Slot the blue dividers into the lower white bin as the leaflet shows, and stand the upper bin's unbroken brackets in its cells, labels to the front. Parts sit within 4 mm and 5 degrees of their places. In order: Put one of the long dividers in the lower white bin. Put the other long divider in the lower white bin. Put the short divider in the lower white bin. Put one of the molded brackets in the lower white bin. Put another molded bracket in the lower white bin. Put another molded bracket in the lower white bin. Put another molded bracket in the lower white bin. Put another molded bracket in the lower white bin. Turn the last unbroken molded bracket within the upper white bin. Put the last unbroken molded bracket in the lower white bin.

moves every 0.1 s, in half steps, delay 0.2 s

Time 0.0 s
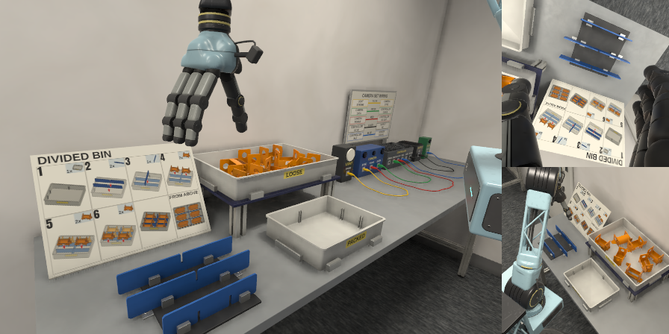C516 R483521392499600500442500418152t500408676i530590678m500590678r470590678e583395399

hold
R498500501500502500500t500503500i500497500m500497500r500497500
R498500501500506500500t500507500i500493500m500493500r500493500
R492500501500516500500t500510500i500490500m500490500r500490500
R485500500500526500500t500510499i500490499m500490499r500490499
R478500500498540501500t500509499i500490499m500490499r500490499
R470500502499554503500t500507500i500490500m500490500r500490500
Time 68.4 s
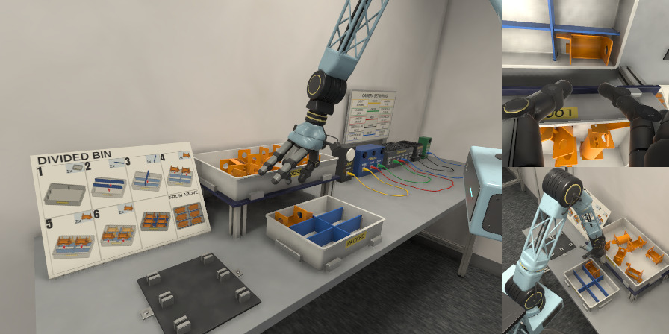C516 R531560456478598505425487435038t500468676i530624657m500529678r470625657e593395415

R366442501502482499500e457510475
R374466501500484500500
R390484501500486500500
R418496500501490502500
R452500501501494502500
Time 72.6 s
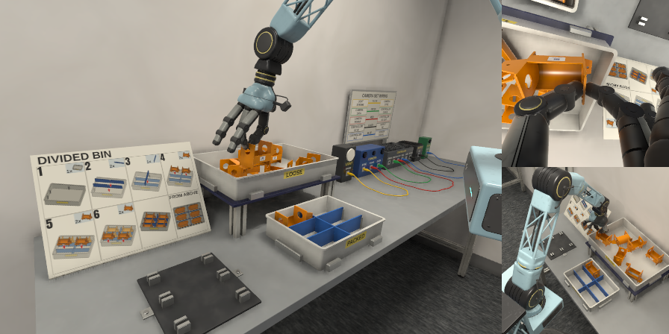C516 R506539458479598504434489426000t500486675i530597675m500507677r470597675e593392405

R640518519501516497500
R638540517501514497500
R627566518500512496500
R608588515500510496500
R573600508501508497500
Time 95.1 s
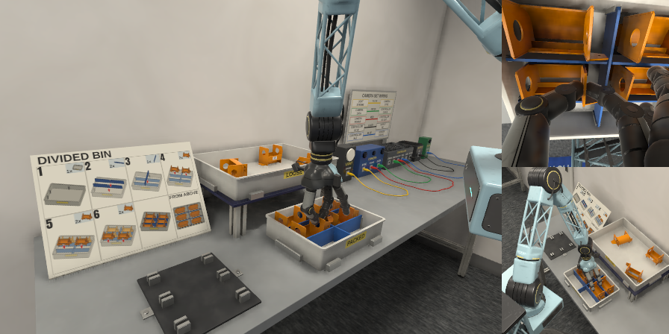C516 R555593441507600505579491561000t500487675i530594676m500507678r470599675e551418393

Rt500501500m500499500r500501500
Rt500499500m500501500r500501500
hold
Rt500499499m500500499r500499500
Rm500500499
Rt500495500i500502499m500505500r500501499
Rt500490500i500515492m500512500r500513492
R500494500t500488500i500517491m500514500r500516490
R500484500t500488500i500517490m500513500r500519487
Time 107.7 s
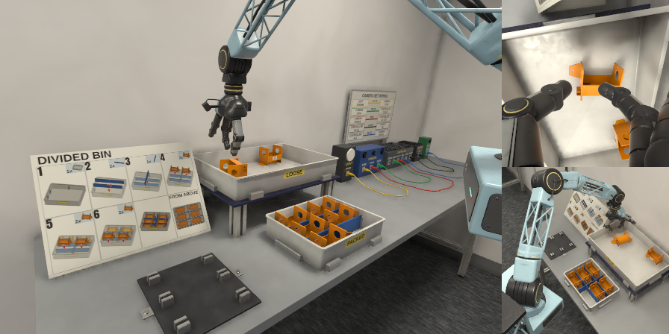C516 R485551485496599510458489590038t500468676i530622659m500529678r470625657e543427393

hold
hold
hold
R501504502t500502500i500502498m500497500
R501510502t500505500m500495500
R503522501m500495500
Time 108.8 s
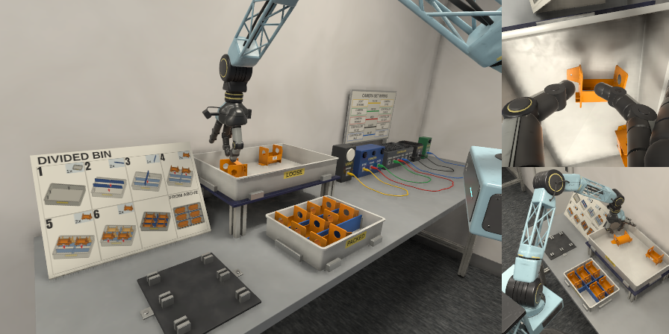C516 R485560485495599510458489590025t500474676i530621660m500522678r470625657e541430396

R502528499t500504500m500495500e491514504
R502514499t500504500m500495500e493508499
R499504498t500504500m500495500e497502499
Rt500504500m500495500
Rt500504501m500494500
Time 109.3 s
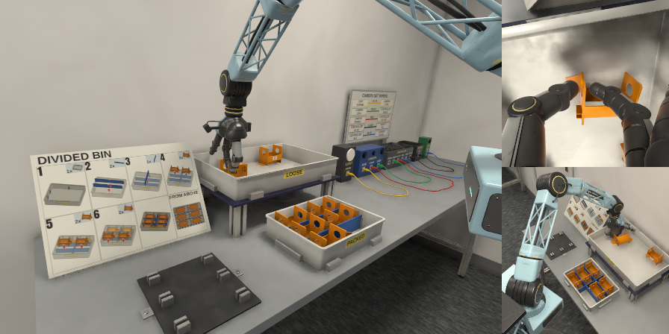C516 R485568485495599510458489590012t500480676i530621661m500515678r470625657e538434398

Rt500504501m500494500
Rt500505500
Rt500506500
Rt500503499m500495498
Rt500508496i500501499m500486493r500496504
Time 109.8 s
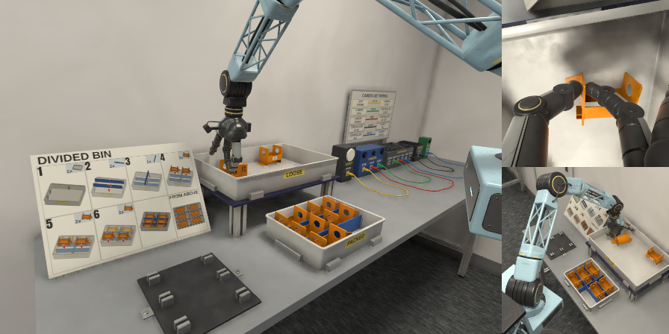C516 R485568485494599510458489590000t500485676i530621661m500508679r470625657e539434398

Rt500512494i500497503m500478489r500493506
Rt500513493i500493505m500477488r500493506
R500498500t500514494i500492506r500492506
R500490500i500492506r500492506
R501480502i500492505r500492506
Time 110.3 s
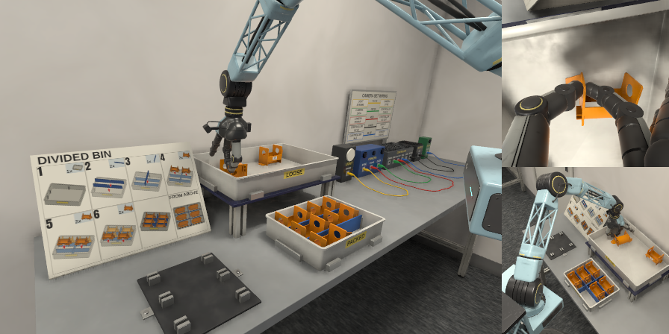C516 R485568485494599510458489590000t500486675i530614666m500507678r470617664e539434398

R503468503500498500500r500492505
R509462505500492500500t500513494i500497502r500492505
R528472514500474500500i500495503
R548488525503456501500i500494503r500494504e539464536
R563498536503444501500i500497502r500495503e549462553
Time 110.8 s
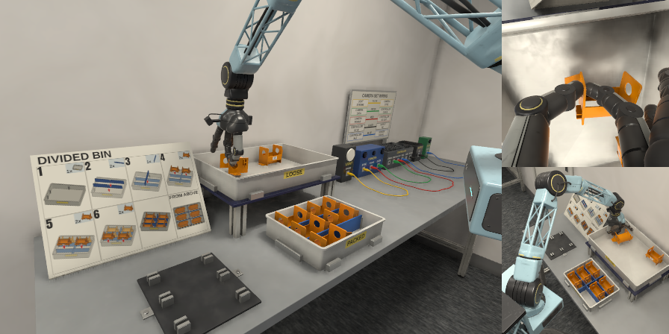C516 R488561487494599510450488586000t500486675i530606671m500507678r470605672e543428399

R571500539501438502500i500497501e558460565
R574498540501436502500r500499500e565462572
R574500540502434504500e568466573
R571498539502436504500i500497501r500499500
R560498533499446503500i500496502r500497501
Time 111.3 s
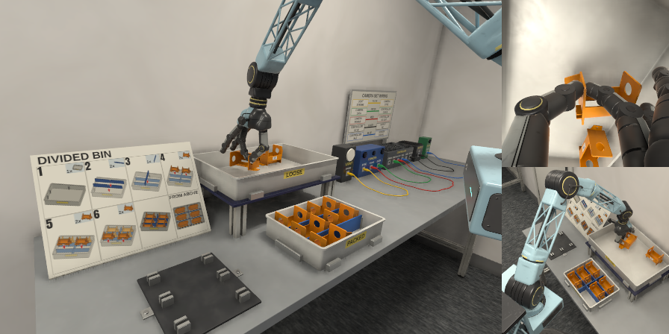C516 R508561498486599506409485538000t500487675i530599674m500507678r470601674e558418416

R545500524499458503500
R525504513501476502500i500497501r500496501
R510508504500492500500
hold
hold
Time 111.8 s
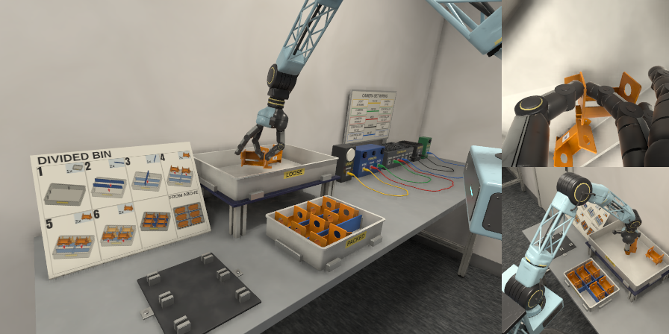C516 R516562502484599502402484513000t500487675i530594676m500507678r470595676e568415427

hold
hold
R500510500502500499500
R500520500506500498500
R500526500506500498500
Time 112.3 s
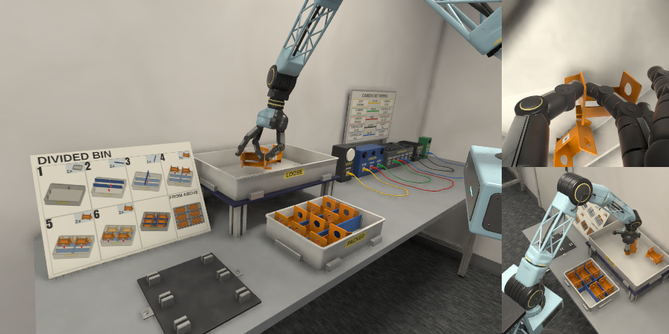C516 R516563503484599502402484513000t500487675i530594676m500507678r470595676e568416427

R500526500506500499500
R500520500
R500510500
hold
R502500499
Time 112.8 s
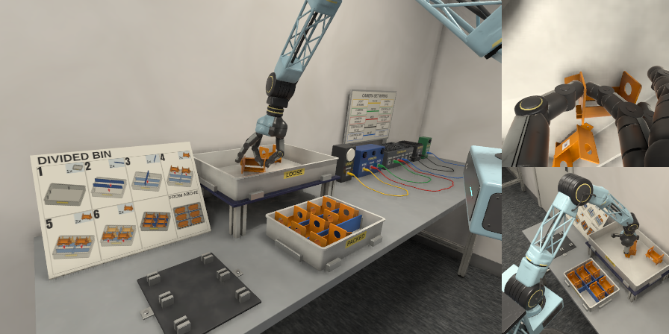C516 R516568503485599506402484513000t500487675i530594676m500507678r470595676e565418427

hold
R500500500
Rt500510496m500483492
Rt500503499m500494498
Rt500499500m500501500
hold
Rt500499500
Rm500500499
Rt500497500i500502499m500503500r500502499
Rt500493500i500511494m500509500r500511495
Rt500488500i500520489m500513500r500516491
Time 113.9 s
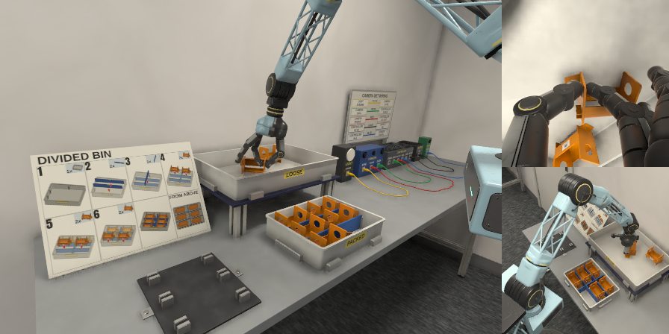C516 R516568503485599506402484513004t500483676i530595676m500510678r470596675e566418427

R500492500t500488500i500520488m500513500r500520488
R500480500t500488500i500517488m500512500r500518488
R499456498t500491500i500511491m500509500r500513490
R497440499502500499500t500495500i500508494r500507494
R486440497516500496500t500499500r500504497
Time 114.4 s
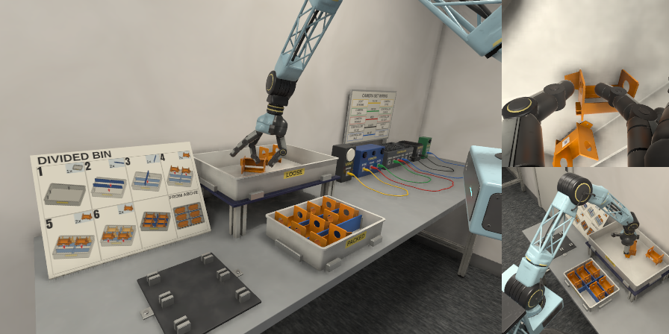C516 R516564503485599506402484513035t500469676i530620661m500527678r470621660e567416426

R473456498527500493500t500501500
R464476496534500492500e467494427
R465492500534500492500i500500499e461506434
R468500501534500492500e451516432
R466502497534500492500i500501499e442524425
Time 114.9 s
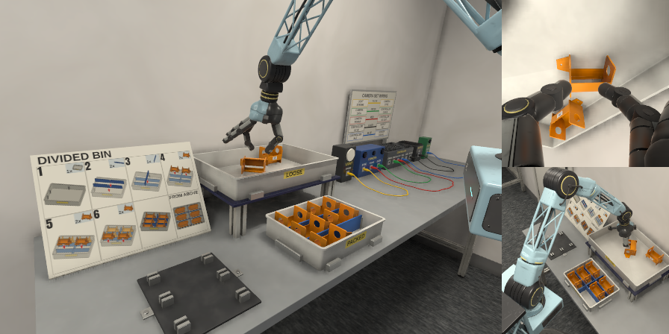C516 R510554503489596528401486510038t500468676i530624658m500529678r470625657e562412410

R466502497534500494500e435534414
R467502499534500494500i500503497e428546407
R467504499534500494500i500504496e425558399
R464504498536500493500e422570394
R467502499534500492500
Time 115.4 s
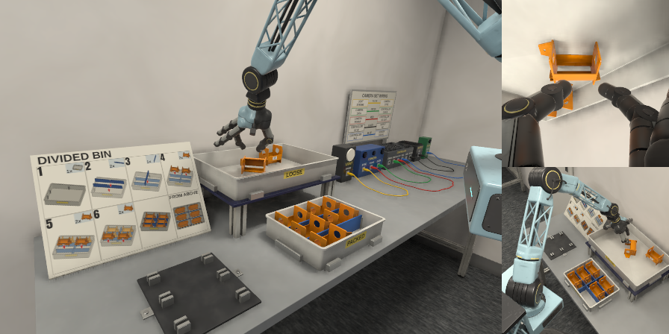C516 R501554503494584554401489507038t500468676i530621660m500529678r470624657e547421389

R473500498528500495500
R482502499522500495500
R491502499514500496500
R496500500506500499500
hold
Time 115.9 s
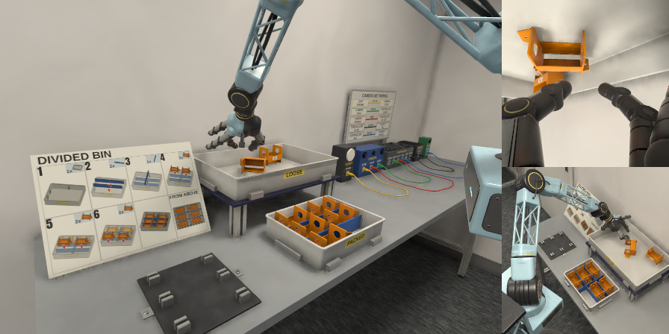C516 R495554503498571570400492505038t500468676i530621660m500529678r470624657e534437369

hold
R500504500t500502500i500503497m500499500
R501510502t500505500m500495500
R501524502t500506500
R501538502t500506500i500504496m500495500
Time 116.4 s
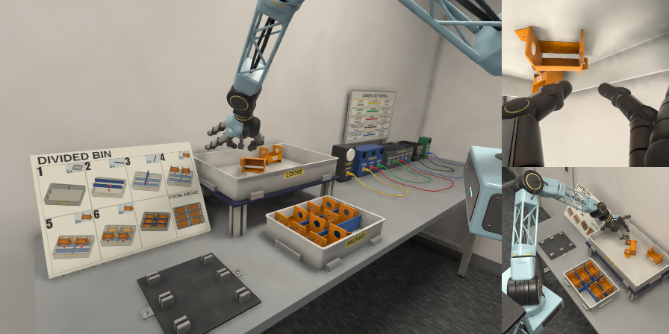C516 R495556503497571571400491505033t500471676i530620661m500527678r470624657e533438368

R501548502500502500500t500506500m500495500
R501552502t500505500m500495500
R500550500t500505500m500495500
R500544500t500505500m500495500
R500528500t500505500m500495500
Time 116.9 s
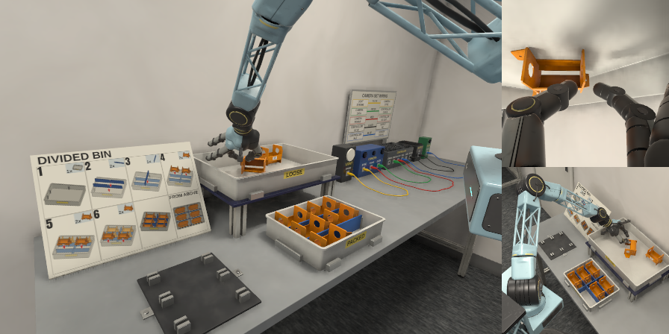C516 R495569503498571571401492506018t500478676i530620661m500520678r470624657e528448369

R500514500t500505500m500495500
Rt500505500m500495500
Rt500505500m500495500
Rt500505500m500495500
Rt500505500m500495500
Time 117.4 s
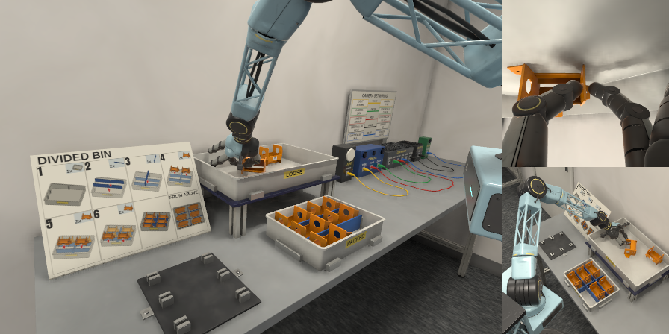C516 R495572503498570571401491506005t500485676i530620661m500513678r470624657e526451369

Rt500503500m500498500
Rt500505497i500503497m500492496r500498501
Rt500510495i500499500m500484492r500495505
Rt500513493i500496503m500478489r500493506
Ri500495504m500480490r500492506
Rt500513494i500496503m500479490r500492506
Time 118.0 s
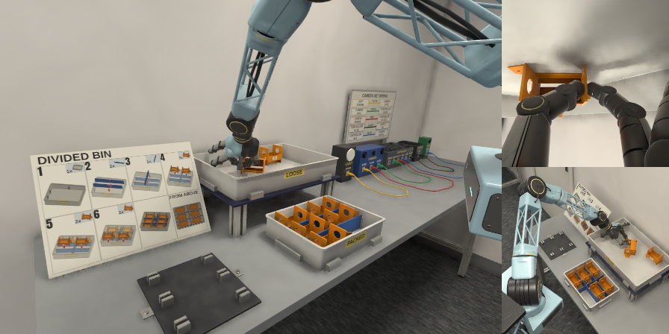C516 R495572503498571571401491506000t500488675i530616664m500509678r470621660e526451369

Ri500503497r500507494
Ri500503498r500508494
Rr500508493
Rr500505495
Ri500503498
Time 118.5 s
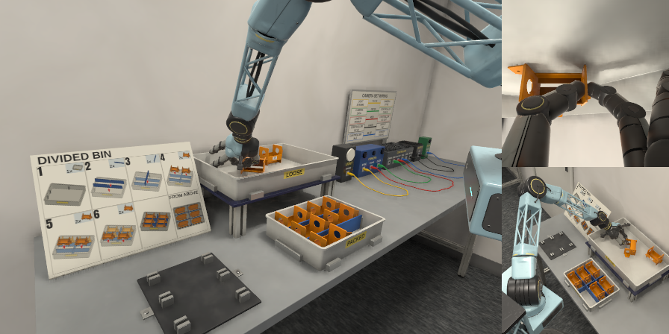C516 R495572503498571571401491506000t500489675i530611668m500509678r470622659e526451369

Ri500503497
Ri500503497r500501500
hold
hold
hold
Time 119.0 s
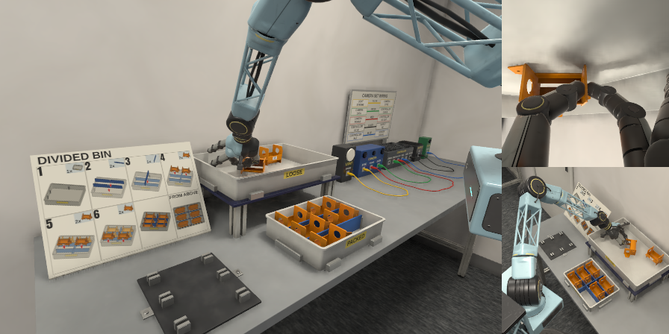C516 R495572503498571571401491506000t500489675i530615665m500509678r470626655e526451369

R500494500
R500486500
R502464499
R506444498498498501500
R515432489492496501500
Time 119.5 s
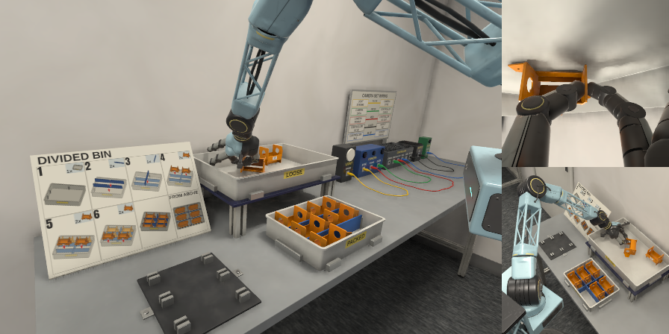C516 R495568503498571571401491506000t500489675i530616663m500509678r470626656e527448369

R527430482486494502500e562400524
R534434477481492502500e571396529
R538446473478492500500e577398539
R542456471476490499500e583404547
R544462470476490499500e588412548
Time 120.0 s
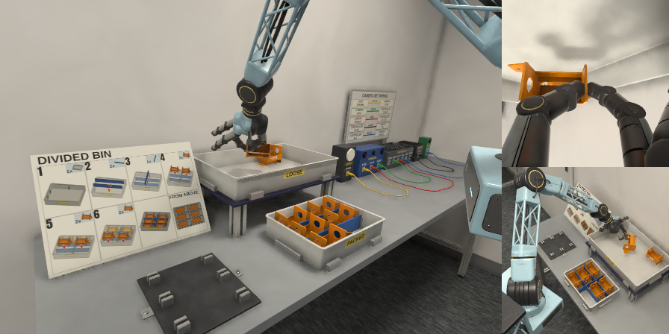C516 R502551498493579561400490500000t500489675i530617663m500509678r470626656e544423375

R543462469474490500500e588420548
R552466463470488500500e594424551
R564472456464484498500e599430554
R572476450460482498500e595442549
R580484442455480495500e576458541
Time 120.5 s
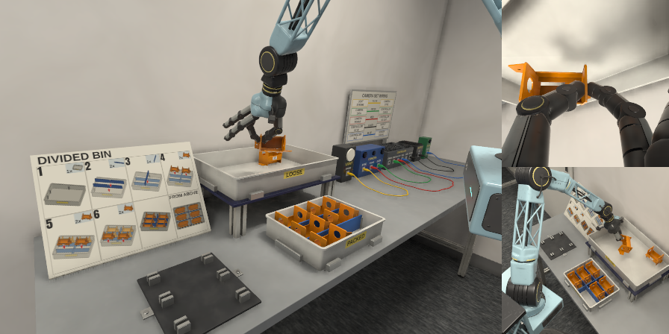C516 R515542488488591539401490491000t500489675i530617663m500509677r470626656e568402387

R586492435449478491500e564470544
R591498429445476489500e552482550
R598502428442474486500e535494552
R599516425441472484500e506510556
R598534424441472479500
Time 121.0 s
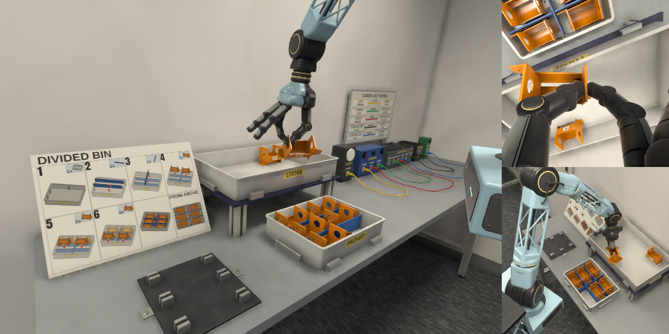C516 R539540469492600494404491473000t500489675i530617663m500509677r470626656e584394398

R596558424444474476500
R594578425447474473500
R590588429451474473500e420580573
R581590435457478475500e416590568
R568588445466482475500
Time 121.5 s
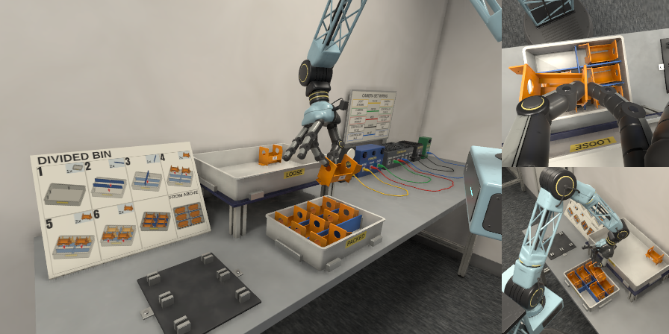C516 R565556449519585451412493453000t500489675i530617663m500509677r470626656e573406415

R547580463477486482500
R527562477487492490500
R512536488494498496500
R503516497
R501506502
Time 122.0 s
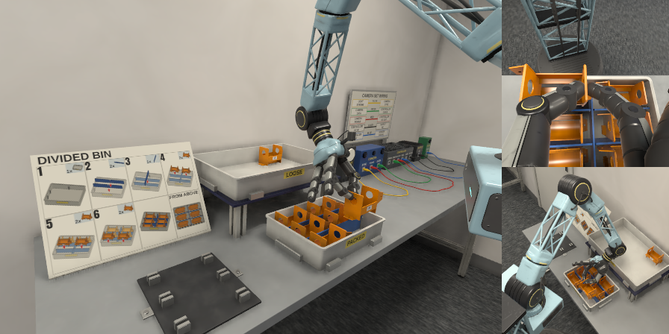C516 R576574439535570439416494445000t500489675i530617663m500509677r470626656e559424427

hold
R500500500
hold
R500500500
R503504501
R503512501499500503500
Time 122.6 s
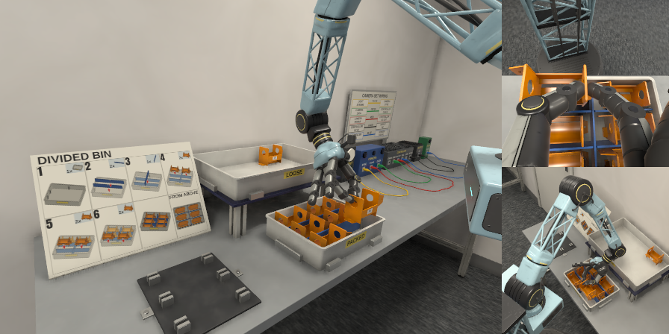C516 R576575439535571439416494446000t500489675i530617663m500509677r470626656e559424427

R503526501497502503500
R501540502e485532521
R500552500e479542522
R499556498e479544522
R502552499e483540522
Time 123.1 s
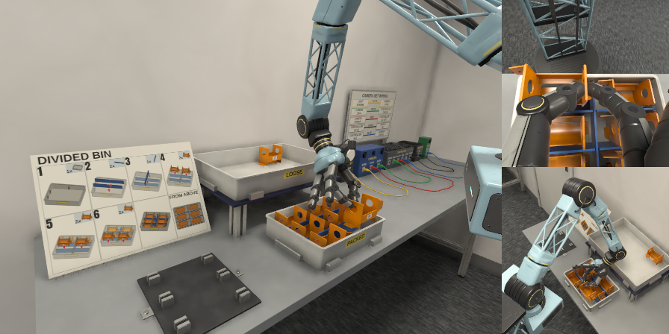C516 R577581440534570437416492446000t500489675i530617663m500509677r470626656e556431432

R503544501e486534519
R500532500e490524513
R500520500501500502500e494514507
R500510500
R500504500
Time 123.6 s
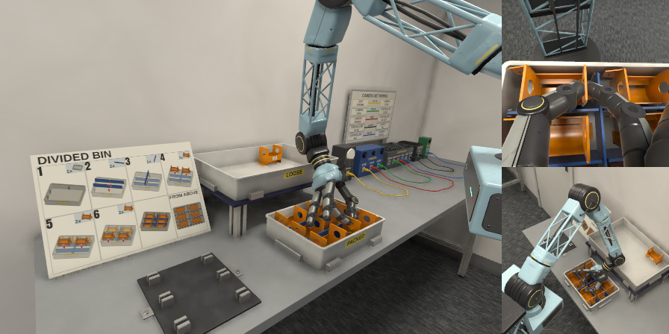C516 R577593440534570437416492446000t500489675i530617663m500509677r470626656e553440437

hold
hold
Rt500511495i500507495m500482492r500501499
Rt500505498i500503498m500492497r500500499
Rt500499500i500498501m500500501r500499500
Ri500498501m500501500r500500501
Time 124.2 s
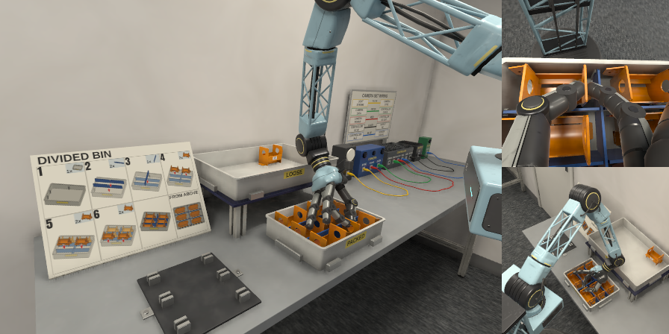C516 R577594440533570437416492446000t500489675i530622660m500509678r470626656e553440437

Rt500499500r500500501
Ri500504497m500501499r500501500
Rt500498499m500502499
Rt500494499i500506495m500506499
R500496500t500490500i500505496m500510500r500499501
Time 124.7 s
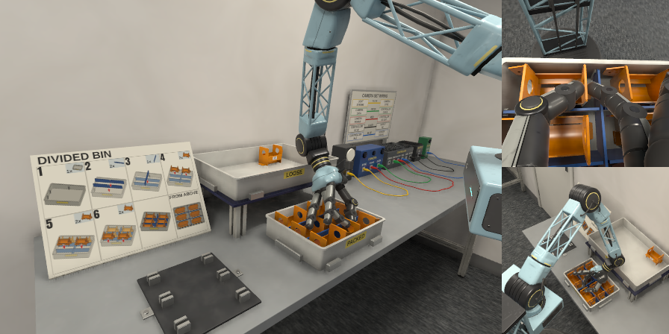C516 R577594440533570437416492446002t500486675i530616664m500512678r470626656e553440437

R500488500t500488501i500505496m500512501
R500468500t500487501i500505496m500512501
R500444500t500487500i500504496m500511500
R497422499505500502500t500487500i500503497m500511500e530430457
R497410499511498506500t500488500m500512500e537414439
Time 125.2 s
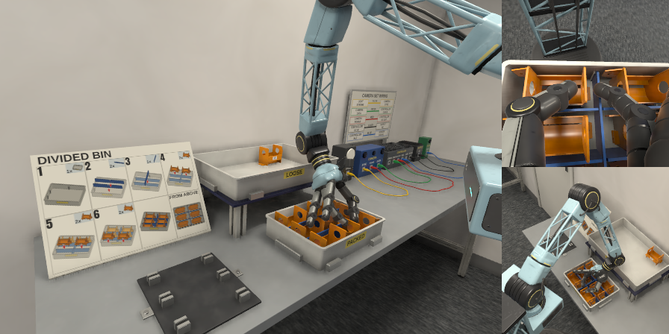C516 R577589440533570437416492446029t500473676i530622660m500526678r470625657e555434434

R492418497518498512500t500488500m500512500e534410421
R488432498526498515500t500488500i500501499m500512500e529416405
R488440497529496516500t500487500m500512500e537420402
R488444497531496517500t500490500m500509500e555420409
R488448498533498516500m500506500
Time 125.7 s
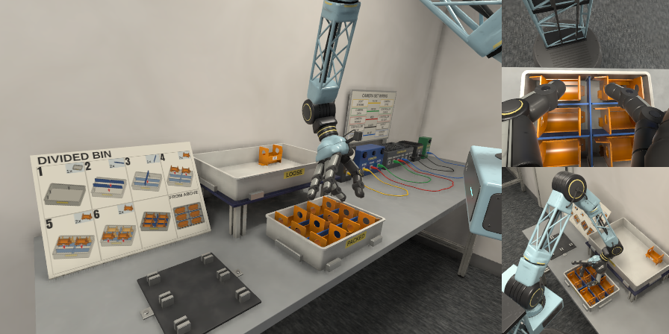C516 R574567439525585453418493443068t500454676i530624657m500545678r470625657e565410412

R486450497534498518500
R484450498534496518500
R486450497534496518500
R488448497534498518500
R488448497534500518500
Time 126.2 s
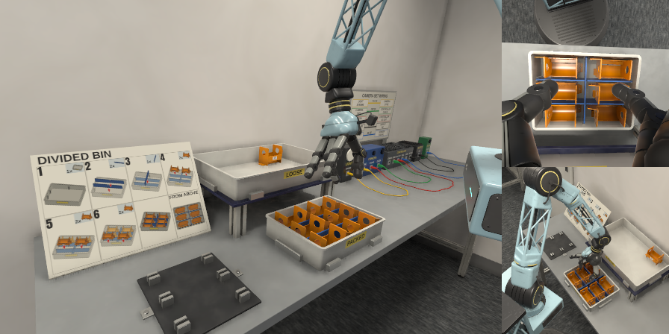C516 R571555440511597479420496440079t500448676i530625657m500550678r470625657e588391392

R490458498525498513500
R494474501512498508500
R496490502
R500498500502500499500
hold
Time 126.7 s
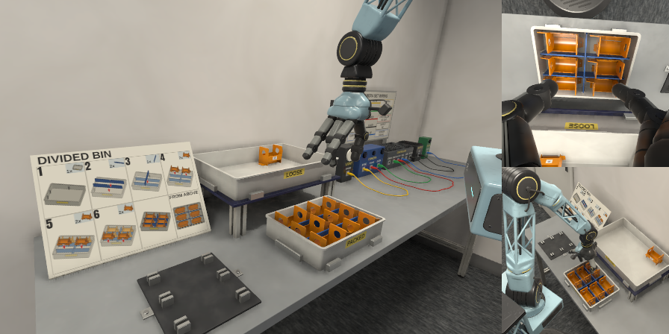C516 R568545440499600500421499439079t500448676i530625657m500550678r470625657e607383383

hold
hold
hold
hold
hold
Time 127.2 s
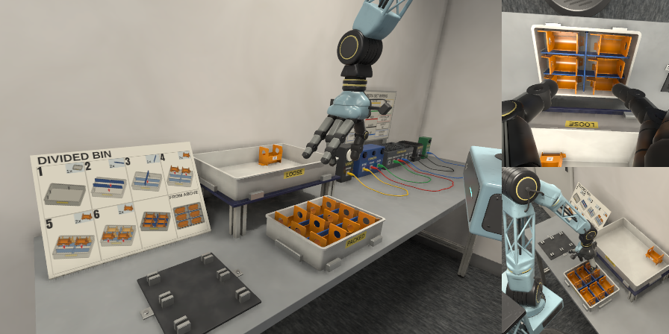C516 R568545440499600500421500439079t500448676i530625657m500550678r470625657e607383383

hold
hold
hold
hold
hold
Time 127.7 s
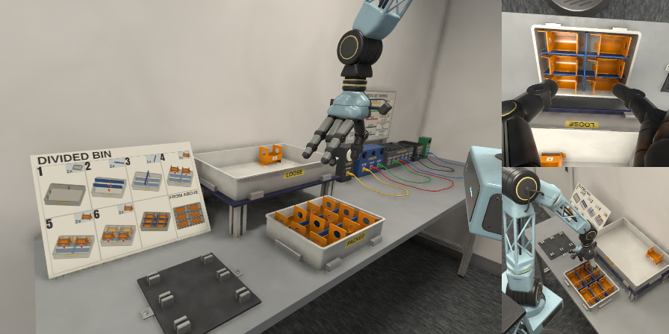C516 R568545440500600500421500439079t500448676i530625657m500550678r470625657e607383383

hold
hold
hold
hold
hold
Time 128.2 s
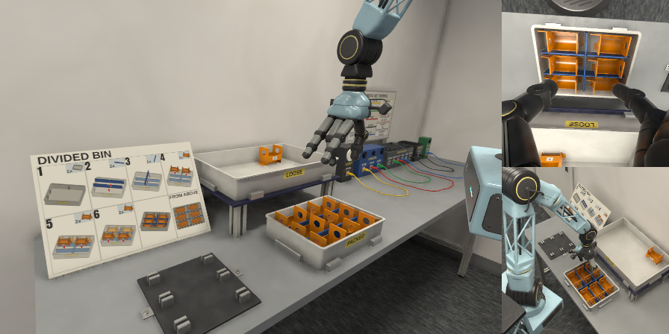C516 R568545440500600500421500439079t500448676i530625657m500550678r470625657e607383383

done
